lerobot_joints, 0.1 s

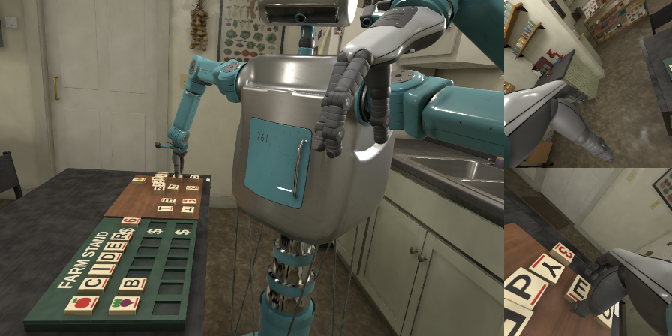R joints 63 109 -135 88 49 -34 150, -35 -725 792, 0 0 -100, -63 -78 0, 60, tips 15 9 125, 21 84 126, 4 84 125. L joints 67 73 -17 131 83 -105 46, 387 339 1183, 0 0 -100, -100 0 0, 96, tips 15 12 123, 21 -106 124, 4 -106 125. Torso joints 320. Base. Camera 709 509 1234, -68 -69 -27, -73 68 9
{"right_j1.pos": 63.0, "right_j2.pos": 108.9, "right_j3.pos": -135.1, "right_j4.pos": 87.7, "right_j5.pos": 49.0, "right_j6.pos": -34.4, "right_j7.pos": 149.6, "right_grip.pos": 63, "right_thumb_x.pos": 15.0, "right_thumb_y.pos": 9.0, "right_thumb_z.pos": 124.7, "right_index_x.pos": 20.8, "right_index_y.pos": 84.3, "right_index_z.pos": 125.8, "right_middle_x.pos": 4.2, "right_middle_y.pos": 84.2, "right_middle_z.pos": 125.3, "left_j1.pos": 67.4, "left_j2.pos": 73.2, "left_j3.pos": -17.5, "left_j4.pos": 130.6, "left_j5.pos": 82.8, "left_j6.pos": -105.3, "left_j7.pos": 45.6, "left_grip.pos": 100, "left_thumb_x.pos": 15.2, "left_thumb_y.pos": 12.0, "left_thumb_z.pos": 123.1, "left_index_x.pos": 21.2, "left_index_y.pos": -105.7, "left_index_z.pos": 124.2, "left_middle_x.pos": 4.1, "left_middle_y.pos": -106.2, "left_middle_z.pos": 125.3, "t1.pos": 320.0, "forward.pos": 0.0, "left.pos": 0.0, "turn_left.pos": 0.0}

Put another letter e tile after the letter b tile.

{"right_j1.pos": 64.3, "right_j2.pos": 106.4, "right_j3.pos": -138.5, "right_j4.pos": 85.9, "right_j5.pos": 48.3, "right_j6.pos": -33.0, "right_j7.pos": 152.4, "right_grip.pos": 60, "right_thumb_x.pos": 15.0, "right_thumb_y.pos": 11.0, "right_thumb_z.pos": 124.7, "right_index_x.pos": 20.8, "right_index_y.pos": 83.3, "right_index_z.pos": 125.8, "right_middle_x.pos": 4.2, "right_middle_y.pos": 81.2, "right_middle_z.pos": 125.3, "left_j1.pos": 67.4, "left_j2.pos": 73.2, "left_j3.pos": -17.5, "left_j4.pos": 130.6, "left_j5.pos": 82.8, "left_j6.pos": -105.3, "left_j7.pos": 45.6, "left_grip.pos": 100, "left_thumb_x.pos": 15.2, "left_thumb_y.pos": 12.0, "left_thumb_z.pos": 123.1, "left_index_x.pos": 21.2, "left_index_y.pos": -105.7, "left_index_z.pos": 124.2, "left_middle_x.pos": 4.1, "left_middle_y.pos": -106.2, "left_middle_z.pos": 125.3, "t1.pos": 320.0, "forward.pos": -0.1, "left.pos": -0.1, "turn_left.pos": 0.0}
